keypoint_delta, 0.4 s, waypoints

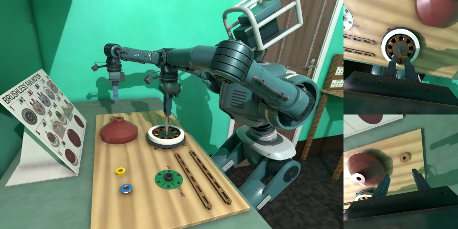R -254 291 910, 0 100 -1, -29 1 96, 60. L -4 287 740, 0 100 0, -31 0 95, 23. Base. Camera 431, 2 38 93, 100 -5 0

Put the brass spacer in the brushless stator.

L501527500507499479493499521 B500500500
